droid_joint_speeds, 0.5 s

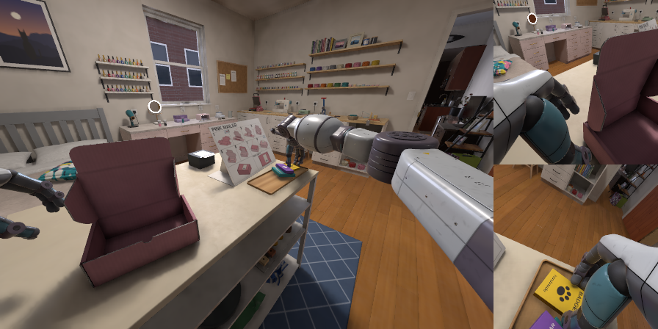R joints 136 51 -98 52 60 -84 82, 921 -697 838, 0 4 -100, 17 -98 -4, 47, tips 21 18 153, 29 83 153, 6 87 153. L joints 127 70 -74 116 90 -51 46, 739 213 959, 1 -51 -86, -98 18 -12, 62, tips 22 -16 153, 30 -99 155, 6 -99 154. Torso joints 218. Base. Head -28 23. Camera 277 -42 1198, 81 -44 -39, -48 -88 0

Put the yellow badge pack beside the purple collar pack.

[0.00, 0.01, 0.00, 0.01, 0.00, 0.00, 0.00, 0.62, -0.001, -0.019, 0.005, 0.000, 0.031, 0.006, 0.000, 0.011, 0.004, 0.00, 0.00, 0.00, 0.00, 0.00, 0.00, 0.00, 0.48, 0.000, 0.000, 0.000, 0.000, 0.000, 0.000, 0.000, 0.000, 0.000, 0.000, 0.000, 0.000, 0.000, 0.00, 0.00]
